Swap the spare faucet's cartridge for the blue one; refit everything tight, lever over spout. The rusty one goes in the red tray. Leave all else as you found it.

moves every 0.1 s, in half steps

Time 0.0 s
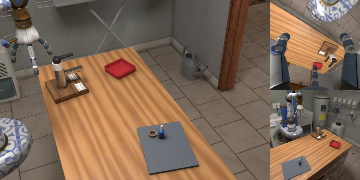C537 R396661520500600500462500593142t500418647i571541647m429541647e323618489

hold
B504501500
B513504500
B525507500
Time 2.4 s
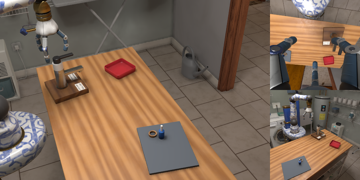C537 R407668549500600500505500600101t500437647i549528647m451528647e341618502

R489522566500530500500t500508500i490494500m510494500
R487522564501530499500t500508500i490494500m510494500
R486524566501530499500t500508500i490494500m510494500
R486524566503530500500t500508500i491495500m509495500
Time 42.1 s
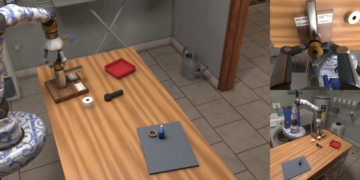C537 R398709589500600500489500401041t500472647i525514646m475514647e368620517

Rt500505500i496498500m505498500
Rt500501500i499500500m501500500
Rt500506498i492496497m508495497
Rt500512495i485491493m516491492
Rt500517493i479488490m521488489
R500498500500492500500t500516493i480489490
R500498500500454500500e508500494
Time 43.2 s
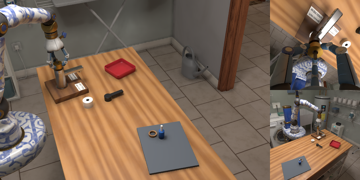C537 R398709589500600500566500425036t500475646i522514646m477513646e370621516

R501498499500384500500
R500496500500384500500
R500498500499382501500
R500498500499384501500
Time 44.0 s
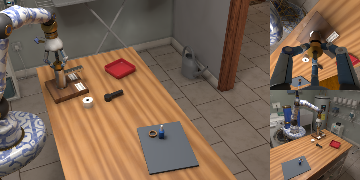C537 R397709589500600500568500573036t500475646i522513646m477512646e374621514

R500496500500384500500i483488491m521490490
R500496500500384500500
R501498501499382501500
R501498501499382501500e531508493
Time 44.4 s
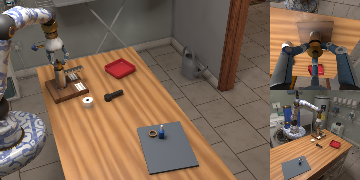C537 R398709589500600500491500600036t500475646i523513646m477513646e377622513

R500496500499384501500
R500496500499384501500
R499498501499384501500
R500496500500384500500e541516488
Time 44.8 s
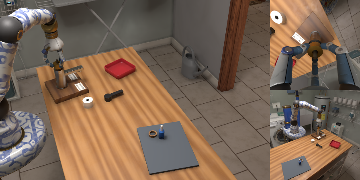C537 R398708589500600500421500561036t500475646i523512646m478513646e384624512

R499496499500384500500
R499496499499384501500
R500496500499384501500
R499496499499384501500
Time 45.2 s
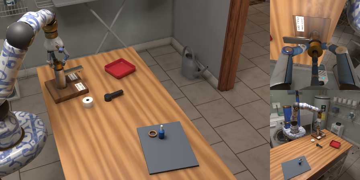C537 R398708589500600500402500482036t500475646i523513646m478513646e394628509

R499496499499384501500
R499496499499384501500
R499496499500392500500
R501496499500430500500e537528498
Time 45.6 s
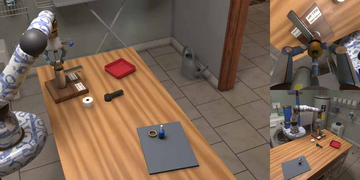C537 R397708589501600500443500418036t500475646i523513646m478513646e404635508

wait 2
R499496499500500500500
Rt500512495i486491493m515492493
Rt500504498i495497498m505497498
Rt500499500i500501500m499500500
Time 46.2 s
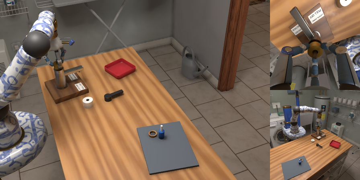C537 R397708589500600500447500415037t500474646i524513646m477513646e407637508

R501496499t500499500i501501500m499501500
Rt500499500i501501500m499501500
Rt500498500i502501500m499501500
Rt500494500i505503500m496503500
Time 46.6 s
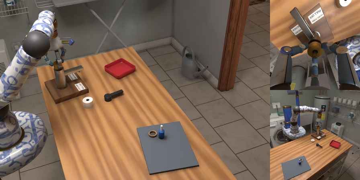C537 R398708589500600500447500415042t500471647i525514646m475514647e407637508

Rm496503500
Ri503502500
hold
R500500500500508500500
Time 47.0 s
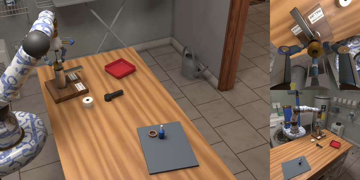C537 R398708589500600500447500415051t500466647i529517646m471517647e407637508

R500500500500546500500
R500500500500588500500
R499500499501612499500
R499500499501616499500
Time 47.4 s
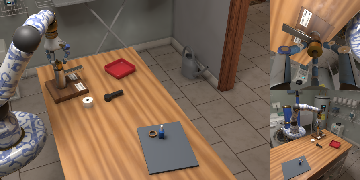C537 R398708589500600500407500463051t500466647i529517646m471517647e399632508

R500498500501616499500
R500498503500616500500
R500500500500616500500
R500500500501616499500
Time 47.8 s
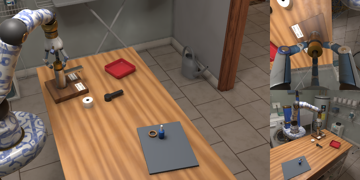C537 R398708589500600500410500544051t500466647i529517646m471517647e388626510

R500498500501616499500e462486509
R500498500500614500500
R501500499500614500500
R500500500501616499500
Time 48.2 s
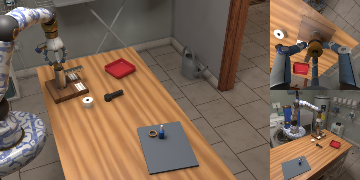C537 R398708589500600500471500596051t500466647i529517646m471517647e381623512

R500500500501616499500
R500500500500616500500
R500500500500616500500
R500500500500616500500
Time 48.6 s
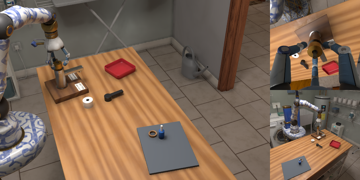C537 R398708589500600500552500586051t500466647i529517646m471517647e375622514

R500498500500616500500
R500498500500616500500
R500500500501616499500
R501500499500616497500
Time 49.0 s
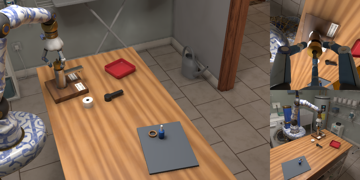C537 R398708589500600500598500519051t500466647i529517646m471517647e372621515

R500500500500616500500
R500500500500616500500
R500500500500616500500
R500500500500616500500
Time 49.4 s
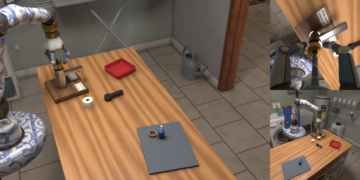C537 R398708589500600500580500440051t500466647i529517646m471517647e370621516

R500500500500616500500
R500500500500614500500
R499498499499614499500
R500498500499608499500
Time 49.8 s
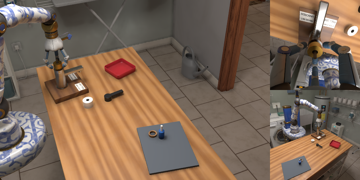C537 R398708589500600500511500401051t500466647i529517646m471517647e369620517

R500500500500570500500
R500500500501528499500
hold
R500500500500500500500t500503500i498499500m503498500
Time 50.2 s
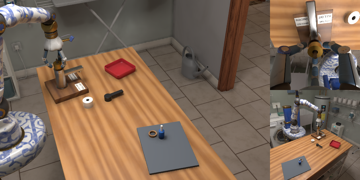C537 R398708589500600500489500401051t500466647i529517646m471517647e368620517

Rt500505500i496498500m504497500
Rt500505500m504497500
Rt500505500i496498500m505497500
Rt500505500i496498500m505498500
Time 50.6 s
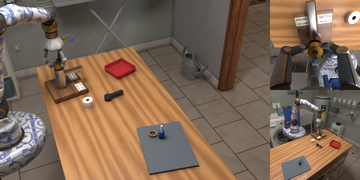C537 R398708589500600500489500401040t500473647i525514646m475514647e368620517

Rt500505500i496498500m505498500
Rt500501500i499499500m502499499
Rt500506497i492495497m509494496
Rt500512495i484491493m517490492
Rt500517493i479488490m522487489
R501498499500492500500t500513494i483490492m518490491
R500498500500454500500t500511496i487493494m515491493
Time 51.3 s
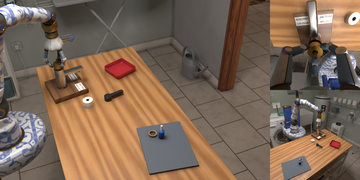C537 R398709589500600500495500400036t500475646i522513646m477513646e368620517

R500498500500412500500e511500494
R500498500500388500500i486491494m516492493
R501498499500384500500t500513494i484490492m518491491
R500498500500384500500t500515494i483489491m521490490
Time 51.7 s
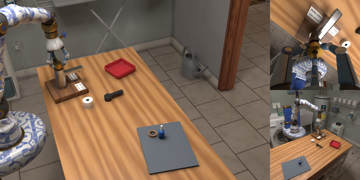C537 R398708589500600500566500425036t500475646i522513646m477512646e370621516

R500498500500384500500t500516493i482488490m522489489
R501498499500384500500
R501498499499384501500
R501496499499384501500
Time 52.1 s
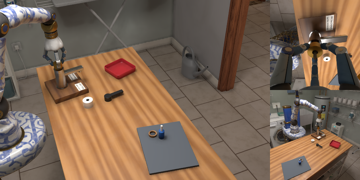C537 R398708589500600500600500499036t500475646i522513646m477512646e371621515

R500496500500384500500
R500498500500384500500e515502492
R500498500500384500500
R501496501499384501500
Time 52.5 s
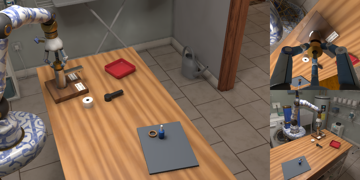C537 R398708589500600500568500573036t500474646i522513646m477512646e374621514

R500496500499384501500
R500496500499384501500
R500496500501384501500i482489491m521490490e522506491
R500496500501382501500
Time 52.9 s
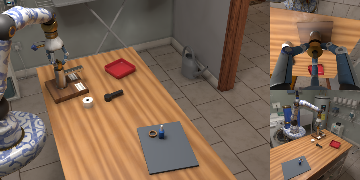C537 R398708589500600500492500600036t500474646i522513646m477512646e377622513

R500496500499382501500
R500498500499384501500
R500496500500384500500
R500496500500384500500e538514488
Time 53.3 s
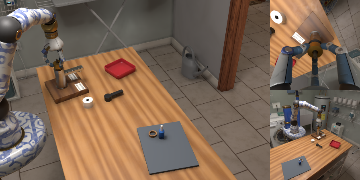C537 R398708589500600500421500561036t500474646i523513646m477513646e383624511

R500498500499384501500
R500496500499384501500
R500496500500384500500
R500496500500384500500
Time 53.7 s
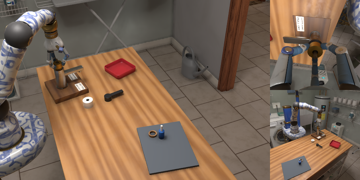C537 R398708589500600500402500482036t500475646i523513646m477513646e393628509

R500496500499384501500
R500496500499384501500
R500496500500392500500e555538496
R501496499500430500500
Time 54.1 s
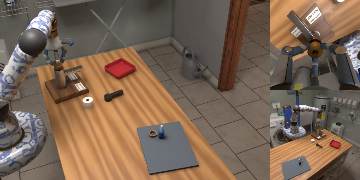C537 R398707589500600500443500418036t500475646i523513646m477513646e404635508

hold
R499500499
Rt500511496i487492494m514492494
hold
